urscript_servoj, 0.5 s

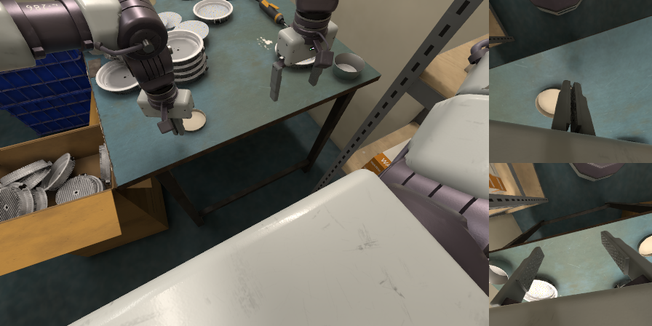R joints -33 135 30 120 -61 26 151, 426 -334 136, 0 0 -100, 0 100 0, 104. L joints 105 -3 -111 82 -70 18 144, 508 -42 31, 0 0 -100, 52 85 0, 4. Torso joints 571. Camera 113 -32 504, 43 -23 -87, -46 -89 0
servoj([-0.5677, 2.3535, 0.5280, 2.0883, -1.0640, 0.4493, 2.6319]) # right
rq_move(0) # right
servoj([1.8353, -0.0492, -1.9339, 1.4382, -1.2287, 0.3090, 2.5164]) # left
rq_move(245) # left
set_torso([0.571])

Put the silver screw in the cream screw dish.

servoj([1.8172, -0.2815, -2.0608, 0.9508, -1.2364, 0.5114, 2.2844]) # left
rq_move(255) # left
